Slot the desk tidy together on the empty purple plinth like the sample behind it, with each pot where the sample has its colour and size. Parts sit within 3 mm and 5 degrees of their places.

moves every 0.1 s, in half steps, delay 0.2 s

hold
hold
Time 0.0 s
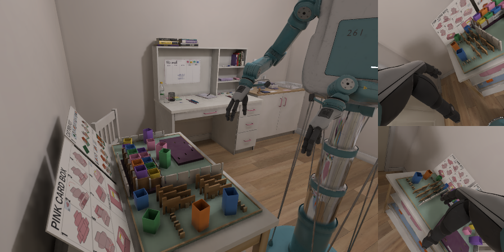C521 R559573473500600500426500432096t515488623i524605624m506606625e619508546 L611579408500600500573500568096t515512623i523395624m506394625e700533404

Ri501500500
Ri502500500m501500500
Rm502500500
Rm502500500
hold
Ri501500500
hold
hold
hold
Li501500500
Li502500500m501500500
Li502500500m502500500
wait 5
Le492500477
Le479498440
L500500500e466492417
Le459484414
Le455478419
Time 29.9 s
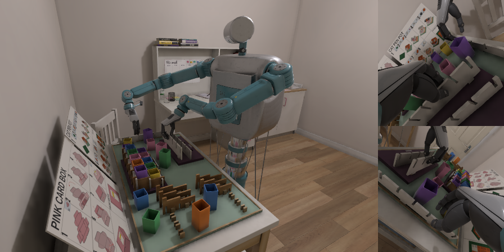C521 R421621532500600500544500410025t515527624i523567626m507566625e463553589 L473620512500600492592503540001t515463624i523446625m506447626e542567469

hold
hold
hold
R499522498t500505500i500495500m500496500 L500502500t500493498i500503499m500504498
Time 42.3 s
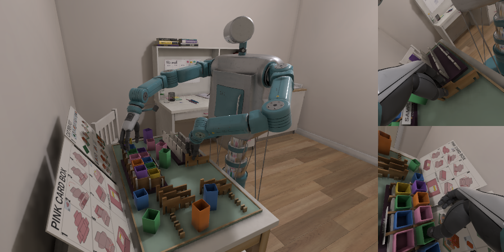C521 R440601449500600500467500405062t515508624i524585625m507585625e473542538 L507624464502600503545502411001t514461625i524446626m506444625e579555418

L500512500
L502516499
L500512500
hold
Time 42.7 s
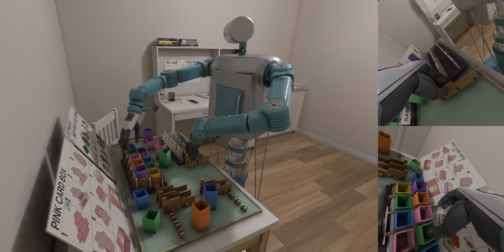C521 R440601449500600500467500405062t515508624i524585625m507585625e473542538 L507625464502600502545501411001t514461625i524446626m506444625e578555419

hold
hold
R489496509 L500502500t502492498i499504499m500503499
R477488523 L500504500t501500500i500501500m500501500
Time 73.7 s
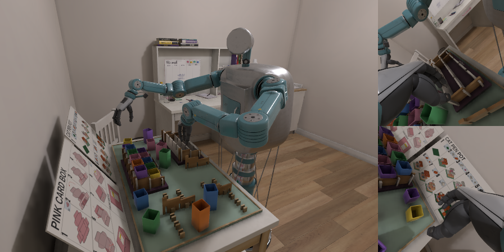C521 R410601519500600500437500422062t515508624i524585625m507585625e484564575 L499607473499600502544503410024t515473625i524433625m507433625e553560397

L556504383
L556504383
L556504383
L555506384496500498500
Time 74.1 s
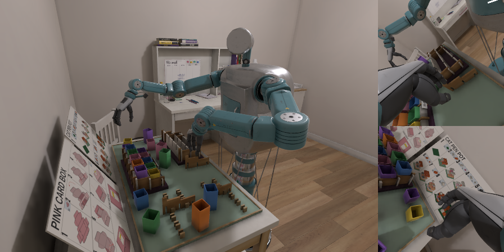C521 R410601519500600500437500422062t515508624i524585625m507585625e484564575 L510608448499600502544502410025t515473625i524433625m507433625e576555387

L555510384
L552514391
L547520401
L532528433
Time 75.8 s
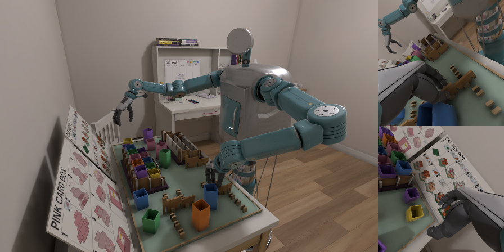C521 R410601519500600500437500422062t515508624i524585625m507585625e484564575 L528625411500600501544500410013t515466625i524438625m507439625e601550385

L500500500t500495500i500505500m500506500
Lt500499500i500506500m500501500
Lt500495498i499502499m500502498
Lt501489496i499503498m499504497
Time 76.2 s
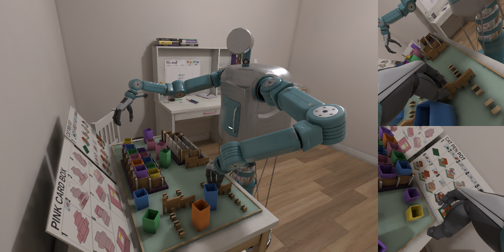C521 R410601519500600500437500422062t515508624i524585625m507585625e484564575 L528626411500600500544500410003t515462625i524444626m507444626e601550386

L500498500t501484494i498505497m499506497
L500482500
L500462500m500507497
L497440509
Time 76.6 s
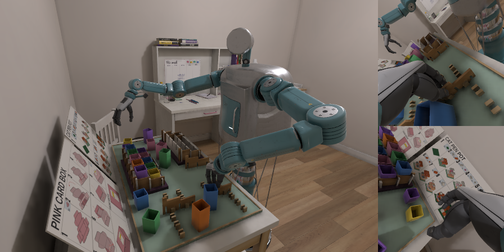C521 R410601519500600500437500422062t515508624i524585625m507585625e484564575 L528626411500600500544500410001t515461624i524444625m506445625e601550386

L491428523i499507497
L473436557
L458452591e456508496
L448466609e435516496
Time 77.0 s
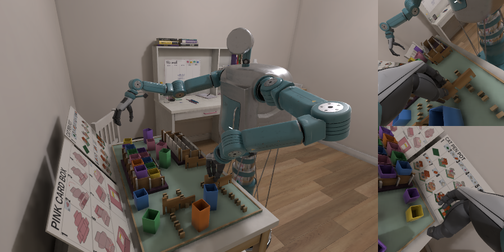C521 R411601519500600500437500422062t515508624i524585625m507585625e484564575 L527615413500600500544500410001t515461624i524444625m507445625e603547386

L446474613e422522499
L448480617e410526505
L447482618e400524512
L445486616e392522522
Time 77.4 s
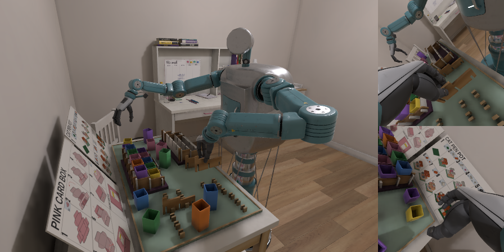C521 R411601519500600500437500422062t515508624i524585625m507585625e484564575 L517607434500600499544499410001t515461624i524445625m507445625e590550385

L447488615e389518531
L447486615
L448488617
L445488616
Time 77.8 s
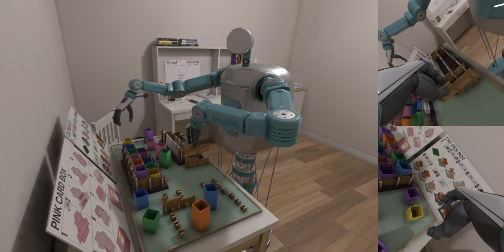C521 R410601519500600500437500422062t515508624i524585625m507585625e484564575 L506603459500600499544499410001t515461624i524445625m507445625e568554389

L447490618
L447492618
L447496615e412500588
L450500608e425498589
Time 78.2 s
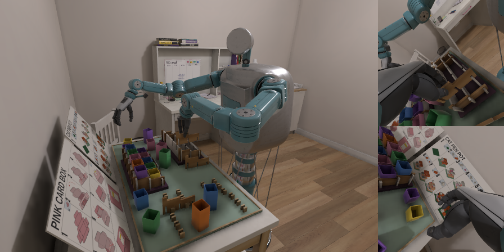C521 R410601519500600500437500422062t515508624i524585625m507585625e484564575 L495601484500600499544499410001t515461624i524445625m507445625e544557403

L455504598e441500585
L467516570t502487495i498506498
L482524538
L493520514
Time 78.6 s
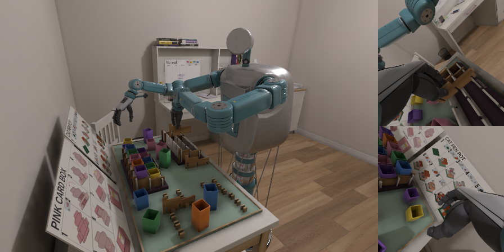C521 R410601519500600500437500422062t515508624i524585625m507585625e484564575 L484601507500600499544499410001t515461624i524445625m507445625e528557422

hold
hold
hold
L498502497505502504500
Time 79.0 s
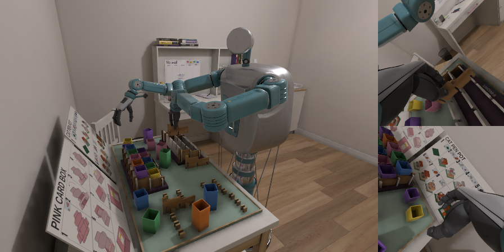C521 R410601519500600500437500422062t515508624i524585625m507585625e484564575 L482604512500600500544500410001t516461624i524444625m507445625e526559427

L498506497508506509500
hold
L500504500
L500510500
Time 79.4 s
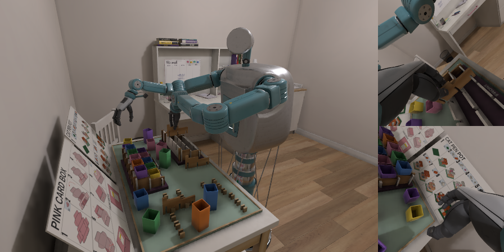C521 R410601519500600500437500422062t515508624i524585625m507585625e484564575 L482605512496600503542504409001t516461624i524444625m507445625e527560425

L500522500
L500530500
L500536500
L500540500
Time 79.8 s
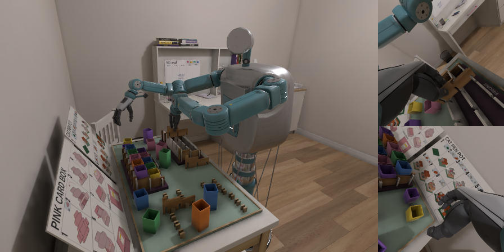C521 R410601519500600500437500422062t515508624i524585625m507585625e484564575 L481608512496600503542505409001t516461624i524444625m507445625e527562425

L500540500
L500540500
L500538500
L500534500
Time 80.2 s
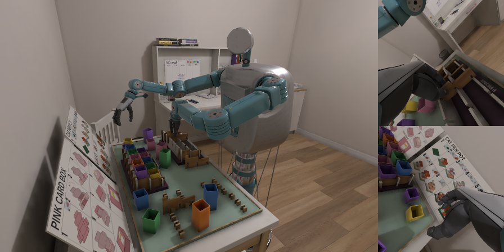C521 R410601519500600500437500422062t515508624i524585625m507585625e484564575 L481616512496600503542505409001t516461624i524444625m507445625e529566426

L500526500
L500516500
L500506500
hold
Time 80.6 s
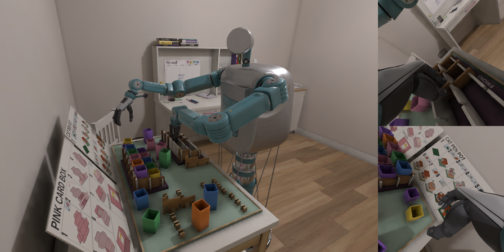C521 R410601519500600500437500422062t515508624i524585625m507585625e484564575 L481623512496600503542505409001t516461624i524444625m507445625e530570427

hold
Lt501490497i499505499m499505498
L500504500t500497499i500502499m500502499
Lt500501500i500499500m500499500
L500502500t500501500
L500488500t500501500i500498500m500498500
L499470498t500502500i500497500m500497500
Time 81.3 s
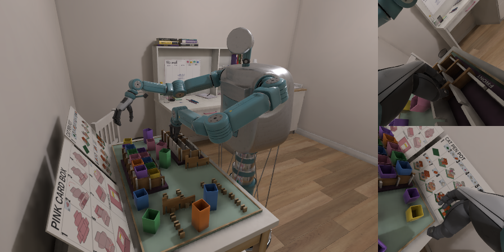C521 R411601519500600500437500422062t515508624i524585625m507585625e484564575 L482623512496600503542505409003t515462624i524444625m507444625e530571427

L498448494t500506500i500494500m500494500e494468487
L501436483t500510500i500491500m500491500e496460479
L504442445t500508500i500493500
L507460403501500497500m499496500
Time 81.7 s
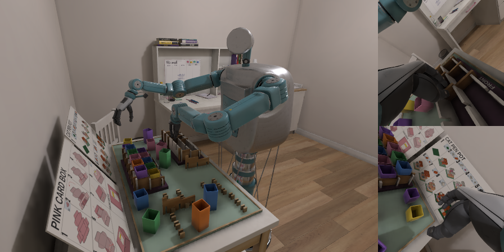C521 R410601519500600500437500422062t515508624i524585625m507585625e484564575 L481617511496600503542505409010t515465625i524440625m507440625e529567426

L509478381
L509490376499500498500
L509496376
L507500375499498498500e564486440
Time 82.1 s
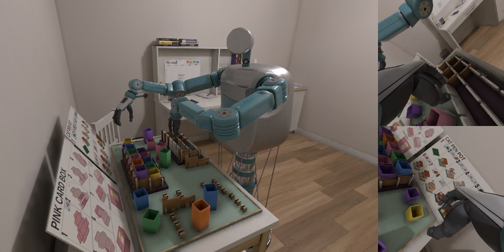C521 R410601519500600500437500422062t515508624i524585625m507585625e484564575 L483608494497600504542505409024t515473624i524433625m506434625e536562413

L507502375499498498500e562488449
L507502375e559488455
L509504376498500497500
L506504376
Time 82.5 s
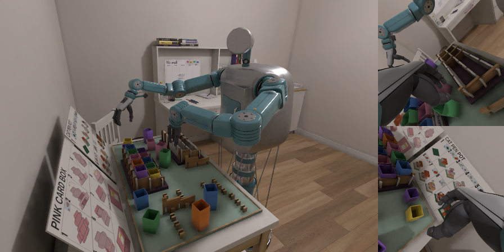C521 R410601519500600500437500422062t515508624i524585625m507585625e484564575 L484608468497600503543504410024t515473624i524433625m506434625e550560400

L506506376496498498500
L507506375
L509506376
L509508376499500498500e522490490
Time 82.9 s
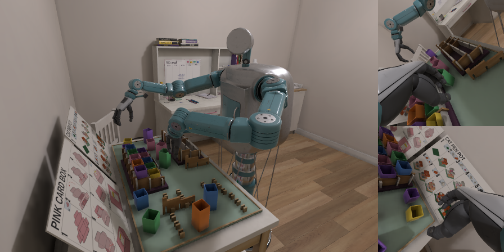C521 R410601519500600500437500422062t515508624i524585625m507585625e484564575 L486608441498600502544502410024t515473624i524433625m506434625e561558393

L509508376499498498500
L507510377
L507516385496498498500
L506520397
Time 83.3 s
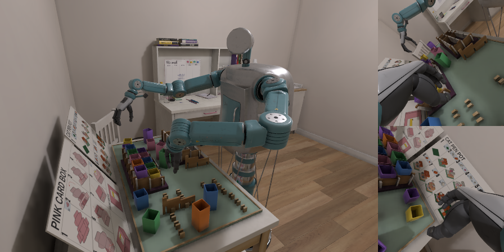C521 R410601519500600500437500422062t515508624i524585625m507585625e484564575 L488610415499600502544502410024t515473624i524433625m506434625e566557391

L504524427
L501524458
L499516481
hold
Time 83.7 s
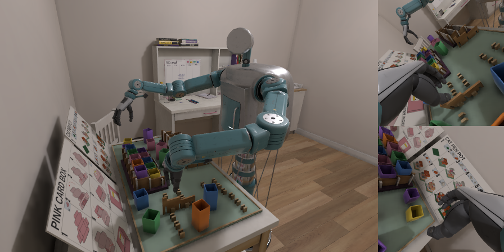C521 R410601519500600500437500422062t515508624i524585625m507585625e484564575 L489614394500600501545501411024t515473624i524433625m506434625e563558392

hold
hold
L500526500t500494500i500505500m500505500
L500552500
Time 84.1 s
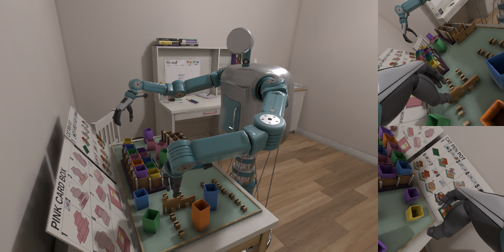C521 R411601519500600500437500422062t515508624i524585625m507585625e484564575 L489616392500600500545500411024t515473624i524433625m506434625e562559393

L500556500i500505500m500505500
L500540500t500495500i500505500m500505500
L500522500t500496500i500505500m500505500
Lt500495500i500506500m500505500
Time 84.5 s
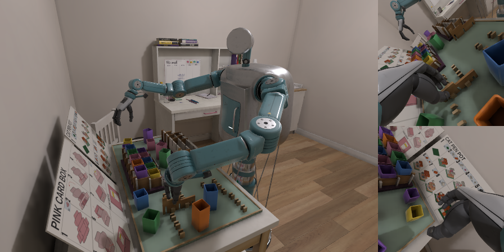C521 R410601519500600500437500422062t515508624i524585625m507585625e484564575 L489625392500600500545500411013t515467625i524438626m506439625e561562394

Lt500495500i500506500m500506500
Lt500495500i500506500m500506500
Lt500498499i500502499m500502499
Lt500492497i499503498m500503497
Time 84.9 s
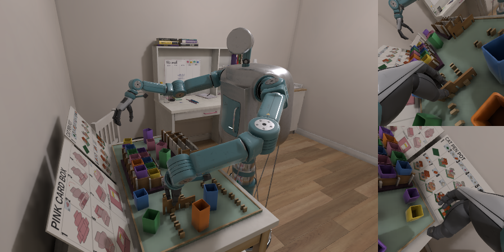C521 R410601519500600500437500422062t515508624i524585625m507585625e484564575 L489626392500600500545500411003t515463625i524445626m506445626e560564395

Lt501487495i498505498m499505497
L500496500t501485495i498506498m499506497
L500480500i498507497e503484493
L500460500m500507497
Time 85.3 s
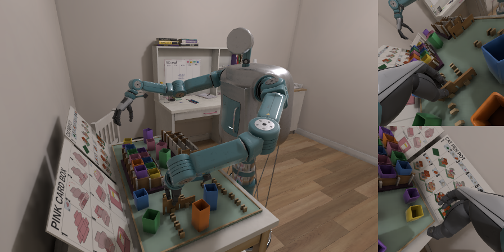C521 R410601519500600500437500422062t515508624i524585625m507585625e484564575 L489626392500600500545500411002t515462624i524445626m506445625e560564395

L499438503
L500424514
L498430554
L497446596
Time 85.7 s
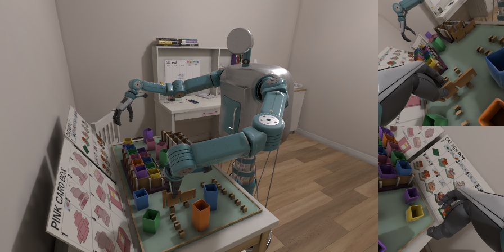C521 R410601519500600500437500422062t515508624i524585625m507585625e484564575 L489617392500600500545500411001t515461624i523445625m507445625e562560393

L497464618e519486489
L497474625
L496480628
L496484628
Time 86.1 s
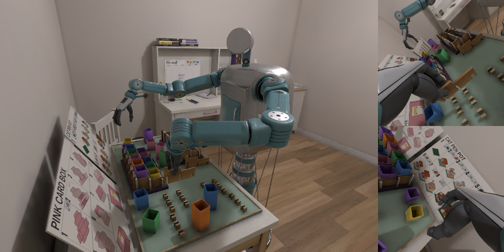C521 R411601519500600500437500422062t515508624i524585625m507585625e484564575 L488606412500600499545499411001t515461624i523445625m507445625e567556390

L496486628
L496488628e462498516
L496488628e456498520
L498488626e446500527
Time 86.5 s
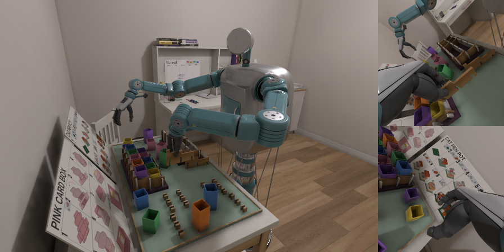C521 R410601519500600500437500422062t515508624i524585625m507585625e484564575 L488603439500600499545499411001t515461624i523445625m507445626e564556391

L498490626e440502533
L496492628e434502542
L496494628e431502551
L498496626e430502557
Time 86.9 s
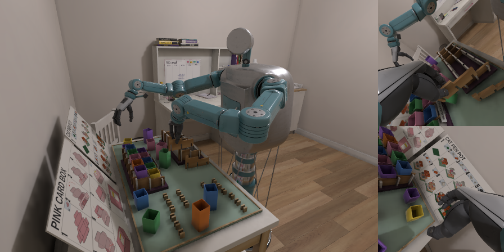C521 R410601519500600500437500422062t515508624i524585625m507585625e484564575 L487601465500600499545499411001t515461624i523445625m507445626e553555397

L498500619
L498506608
L498516576
L500524543
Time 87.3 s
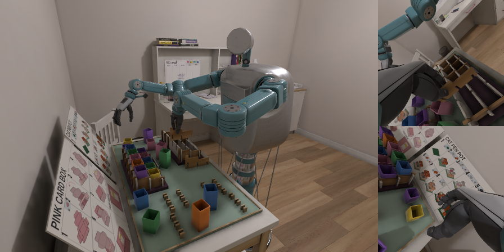C521 R410601519500600500437500422062t515508624i524585625m507585625e484564575 L487601491500600499545499411001t515461624i523445625m507445626e538556408

L499518517
hold
hold
hold
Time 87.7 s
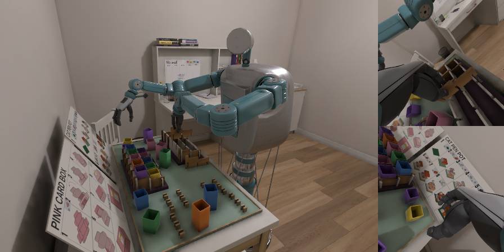C521 R410601519500600500437500422062t515508624i524585625m507585625e484564575 L486604500500600500545500411001t515461624i523445625m507445626e532558416

L500504500
L500508500
L500516500
L500522500
L500532500
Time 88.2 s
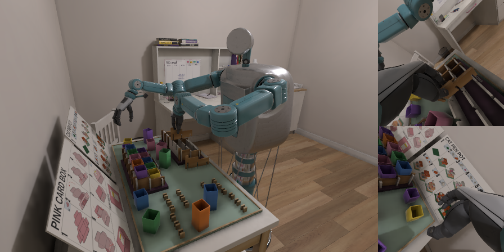C521 R410601519500600500437500422062t515508624i524585625m507585625e484564575 L486605500500600500545500411001t515461624i523445625m507445626e532559416

L500536500
L500540500
L500540500
L500540500t502487495i499506498m499507496
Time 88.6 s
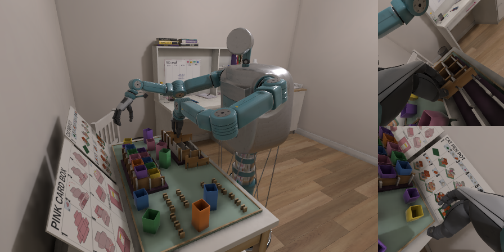C521 R410601519500600500437500422062t515508624i524585625m507585625e484564575 L487612500500600500545500411001t515461624i523445625m507445626e533562416

L500540500
L500534500e504510502
L500526500
L499514498
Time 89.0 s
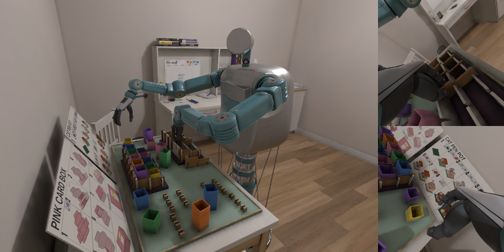C521 R410601519500600500437500422062t515508624i524585625m507585625e484564575 L487620500500600500545500411001t515461624i524445625m506445625e534567417

hold
hold
hold
L500482500
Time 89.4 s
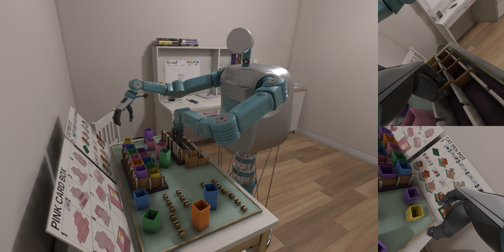C521 R410601519500600500437500422062t515508624i524585625m507585625e484564575 L486623500500600500545500411001t515461624i524445625m506445625e534568418

L500462500
L500448500
L500446500
L500444500
